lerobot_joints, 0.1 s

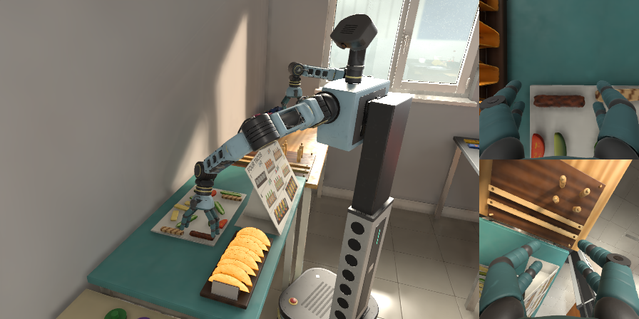R joints 91 52 -81 108 -87 99 8, 454 -199 1147, 0 0 -100, -67 -74 0, 53, tips 19 -35 131, 19 35 131, -19 35 131, -19 -35 131. L joints 52 93 -93 94 -112 60 37, 280 604 896, -15 31 -94, 91 41 -1, 110, tips 19 63 131, 19 -63 131, -19 -63 131, -19 63 131. Torso joints 824. Base. Camera -494 1212 1629, 62 -66 -42, -72 -69 1
{"right_j1.pos": 90.8, "right_j2.pos": 51.9, "right_j3.pos": -81.0, "right_j4.pos": 107.7, "right_j5.pos": -86.5, "right_j6.pos": 98.7, "right_j7.pos": 8.2, "right_grip.pos": 48, "right_thumb_x.pos": 18.6, "right_thumb_y.pos": -35.0, "right_thumb_z.pos": 131.0, "right_index_x.pos": 18.6, "right_index_y.pos": 34.7, "right_index_z.pos": 131.1, "right_middle_x.pos": -18.6, "right_middle_y.pos": 34.6, "right_middle_z.pos": 131.0, "right_ring_x.pos": -18.6, "right_ring_y.pos": -35.1, "right_ring_z.pos": 131.2, "left_j1.pos": 52.3, "left_j2.pos": 92.9, "left_j3.pos": -93.0, "left_j4.pos": 93.7, "left_j5.pos": -111.5, "left_j6.pos": 60.1, "left_j7.pos": 37.3, "left_grip.pos": 98, "left_thumb_x.pos": 18.6, "left_thumb_y.pos": 63.0, "left_thumb_z.pos": 131.1, "left_index_x.pos": 18.6, "left_index_y.pos": -63.0, "left_index_z.pos": 130.7, "left_middle_x.pos": -18.6, "left_middle_y.pos": -63.4, "left_middle_z.pos": 131.0, "left_ring_x.pos": -18.6, "left_ring_y.pos": 63.2, "left_ring_z.pos": 130.9, "t1.pos": 824.1, "forward.pos": 0.0, "left.pos": 0.0, "turn_left.pos": 0.0}

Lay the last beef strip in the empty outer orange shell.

{"right_j1.pos": 90.8, "right_j2.pos": 51.9, "right_j3.pos": -81.0, "right_j4.pos": 107.8, "right_j5.pos": -86.5, "right_j6.pos": 98.7, "right_j7.pos": 8.2, "right_grip.pos": 48, "right_thumb_x.pos": 18.6, "right_thumb_y.pos": -35.3, "right_thumb_z.pos": 131.0, "right_index_x.pos": 18.6, "right_index_y.pos": 34.6, "right_index_z.pos": 131.1, "right_middle_x.pos": -18.6, "right_middle_y.pos": 34.5, "right_middle_z.pos": 131.1, "right_ring_x.pos": -18.6, "right_ring_y.pos": -35.4, "right_ring_z.pos": 131.2, "left_j1.pos": 50.1, "left_j2.pos": 89.3, "left_j3.pos": -94.6, "left_j4.pos": 89.9, "left_j5.pos": -112.2, "left_j6.pos": 56.4, "left_j7.pos": 38.9, "left_grip.pos": 98, "left_thumb_x.pos": 18.6, "left_thumb_y.pos": 62.9, "left_thumb_z.pos": 131.1, "left_index_x.pos": 18.6, "left_index_y.pos": -62.9, "left_index_z.pos": 130.7, "left_middle_x.pos": -18.6, "left_middle_y.pos": -63.4, "left_middle_z.pos": 131.0, "left_ring_x.pos": -18.6, "left_ring_y.pos": 63.2, "left_ring_z.pos": 131.0, "t1.pos": 824.2, "forward.pos": -0.1, "left.pos": 0.2, "turn_left.pos": 0.0}
